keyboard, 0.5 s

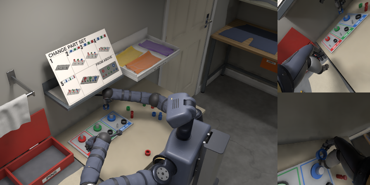R -171 1340 1547, 0 100 0, -7 0 100, 35, tips 14 20 124, 24 70 126, 5 70 125, -10 42 57, -22 41 51. L -172 1243 1056, 0 100 0, 58 0 -81, 21, tips 16 -29 124, 21 -65 125, 4 -64 125, -13 -65 122, -27 -67 109. Base. Camera 1431, 3 62 79, 100 -4 0

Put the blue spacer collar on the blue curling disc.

R> d37 f6 s41 q15 x15 ring 0 1 -1
